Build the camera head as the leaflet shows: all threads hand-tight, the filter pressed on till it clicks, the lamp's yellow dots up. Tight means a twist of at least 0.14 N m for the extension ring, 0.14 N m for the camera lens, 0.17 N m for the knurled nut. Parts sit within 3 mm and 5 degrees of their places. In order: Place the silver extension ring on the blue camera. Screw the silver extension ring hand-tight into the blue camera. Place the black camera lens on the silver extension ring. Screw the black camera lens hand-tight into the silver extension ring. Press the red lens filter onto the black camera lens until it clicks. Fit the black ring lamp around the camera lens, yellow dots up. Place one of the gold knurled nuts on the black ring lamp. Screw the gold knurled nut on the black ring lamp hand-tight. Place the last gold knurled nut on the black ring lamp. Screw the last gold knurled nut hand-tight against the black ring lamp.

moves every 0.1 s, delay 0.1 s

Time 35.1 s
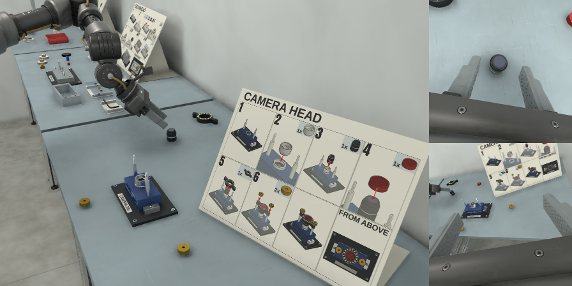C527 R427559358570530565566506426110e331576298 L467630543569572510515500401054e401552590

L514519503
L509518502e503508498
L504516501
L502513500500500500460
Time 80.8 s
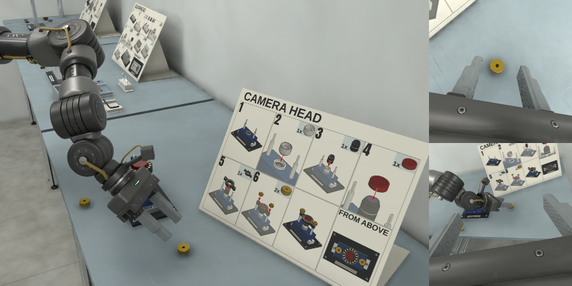C527 R427559357570530565566506426110e331576298 L484632417572567480473500404049e427558487

L512521497
L510519497
L506516498
L504511499500500500460
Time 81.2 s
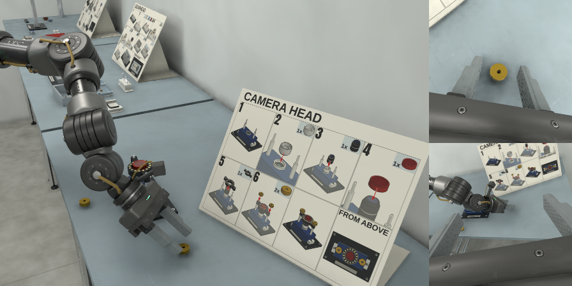C527 R427559357570530565566506426110e331576298 L489641416572567480473500404049e426565485

L502507500500500500460
L501503500500500500460
L500501500500500500461
hold
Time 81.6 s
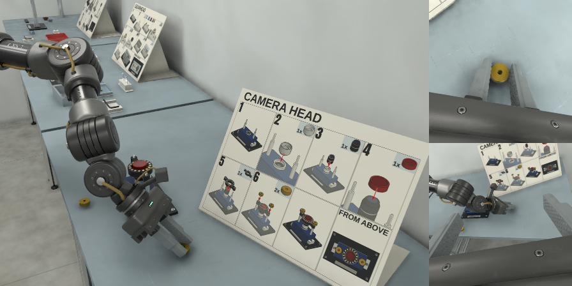C527 R427559358570530565566506426110e331576298 L490644416572567480473500404025e425568483

hold
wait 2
L500485500
L499468501
L497453506500502500500
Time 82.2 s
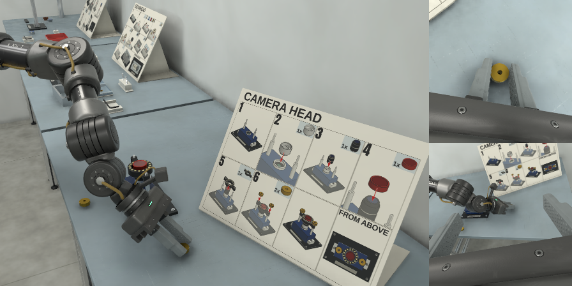C527 R427559357570530565566506426110e331576298 L490642416572567480473500404024e426567484

L492449512500505500500
L485456525500510501500e509459545
L477468537500515501500e509462563
L472477546501519501500
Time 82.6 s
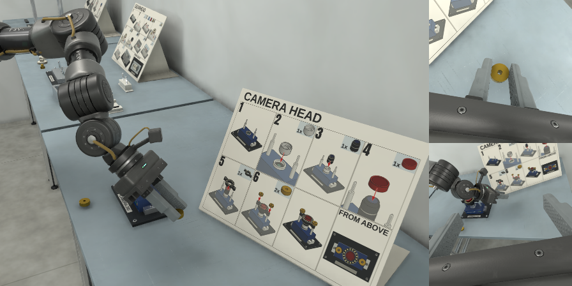C527 R427559357570530565567506426110e331576298 L486622421570567475466500406024e428551495

L469483548501521501500
L469488547500521501500
L471492545499519500500
L477500535499515500500
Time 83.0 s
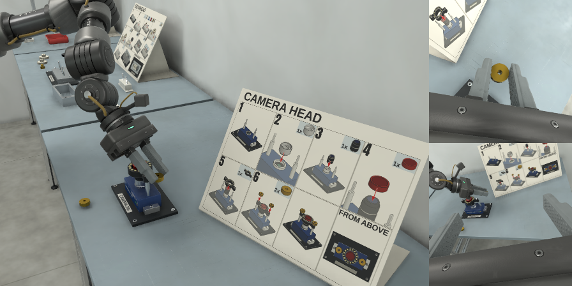C527 R427559358570530565567506426110e331576298 L474614440560568457441501419024e429542528

L485508523499510500500
L493508510500505500500
L498503503
hold
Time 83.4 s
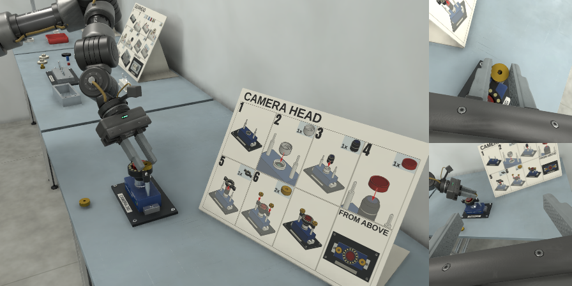C527 R427559358570530565566506426110e331576298 L467615451553567448430500429024e427545546

hold
L500502501
L500504500
L500506500
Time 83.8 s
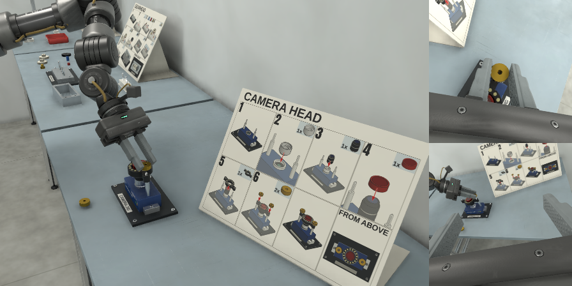C527 R427559358570530565566506426110e331576298 L467616451553567448429501429024e427545546

L500506500
L499505500
L499503500
hold
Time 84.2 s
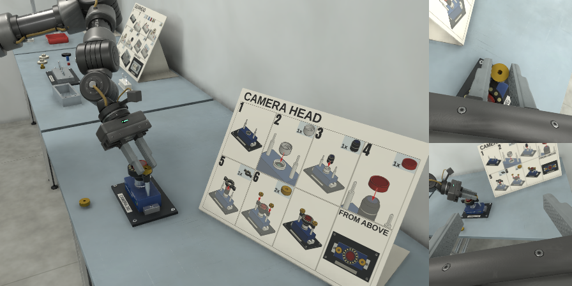C527 R427559358570530565566506426110e331576298 L467618451553567448429501429024e427547546

L500501500
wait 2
L500501500500501501514
L500501500500501501508
L500501500500500500500
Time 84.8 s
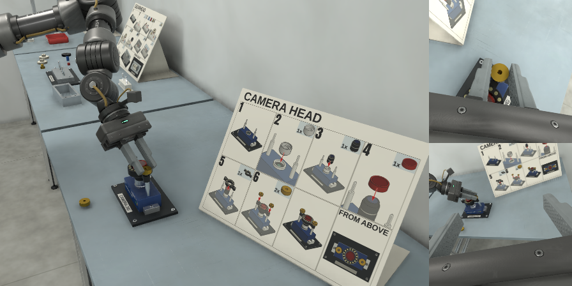C527 R427559358570530565566506426110e331576298 L467618451553567447429500430024e427547546

hold
hold
hold
L500500500
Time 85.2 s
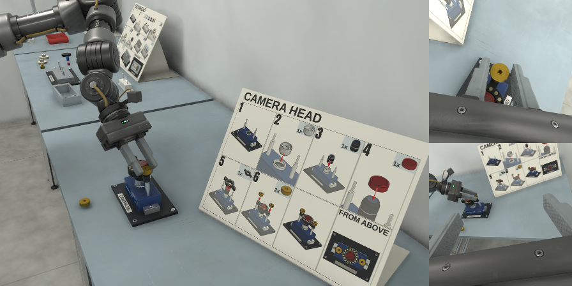C527 R427559358570530565566506426110e331576298 L467619451553567448429500430032e427547546

hold
L499500500504500504500
L500500500512501512500e500473473
L500501501521501521500
